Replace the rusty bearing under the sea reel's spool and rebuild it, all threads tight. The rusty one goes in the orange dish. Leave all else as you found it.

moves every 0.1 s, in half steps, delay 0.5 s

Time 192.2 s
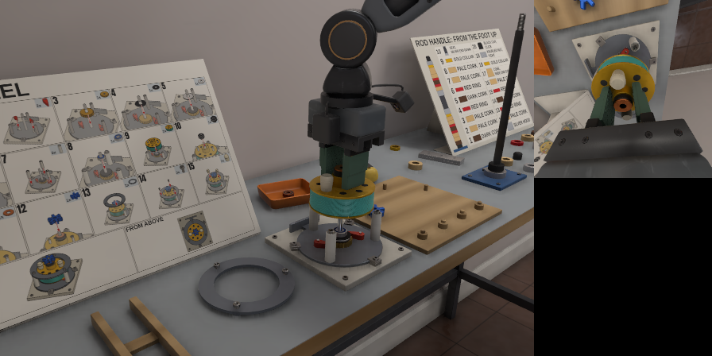C522 R527566411501600500562499421029e595470394

hold
hold
R500504500
R500510500
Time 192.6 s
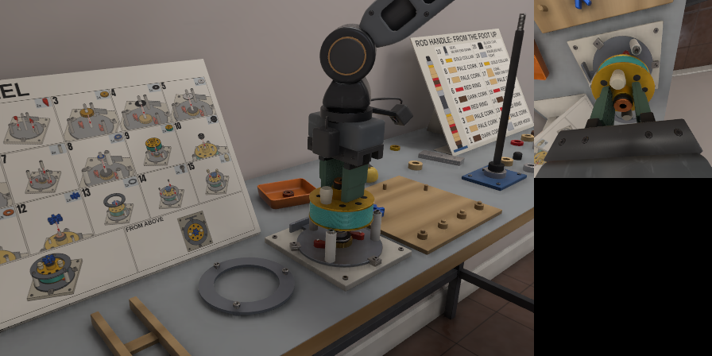C522 R527569411501600500562500421029e594471395

R500514500
R500512500
R502510501
R502506501
R500502500
R500500500
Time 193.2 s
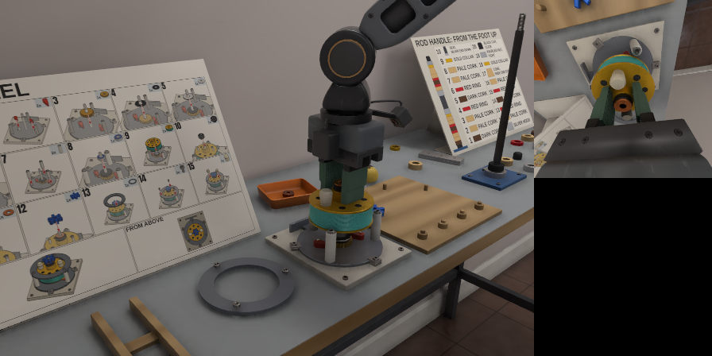C522 R527570411501600500562500421029e594471395

hold
hold
hold
R500506500
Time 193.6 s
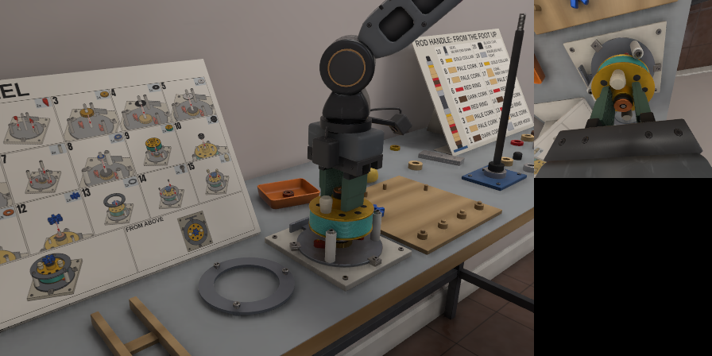C522 R527573411501600500562500421029e593472395

R500514500
R500516500
R500512500
R500506500
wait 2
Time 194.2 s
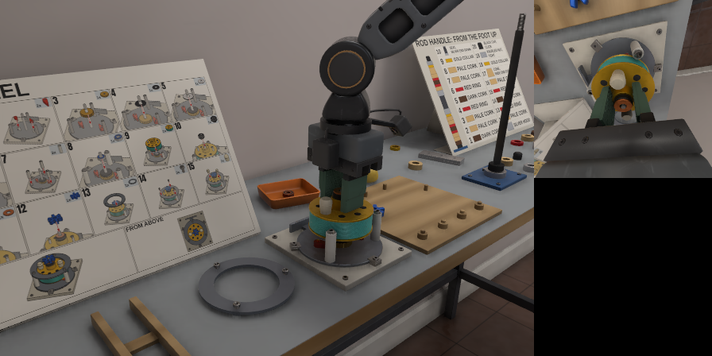C522 R527574411501600500562500421029e592473395

R500502500500500500512
hold
hold
hold
